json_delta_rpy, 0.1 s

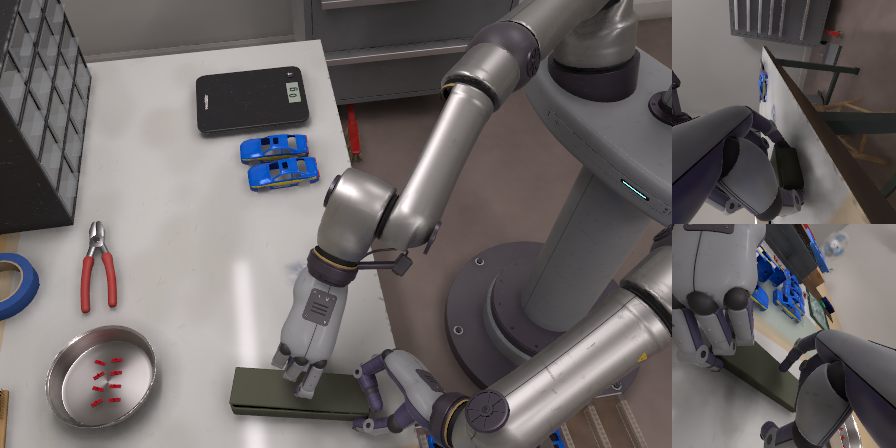R 771 52 52, 25 -19 -95, 69 72 4, 39, tips 17 9 133, 26 93 134, 6 36 98, -11 31 88. L 723 132 17, 64 -36 -68, 40 91 -10, 22, tips 16 -20 136, 25 -83 138, 5 -34 92, -11 -29 82. Camera 905 373 828, -31 -51 -80, -85 52 0

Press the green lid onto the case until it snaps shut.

{"left": {"grip": 0.06, "middle": {"middle_x": 0.0, "middle_y": 0.6, "middle_z": -1.6}, "ring": {"ring_x": 0.0, "ring_y": 0.0, "ring_z": -1.5}}}
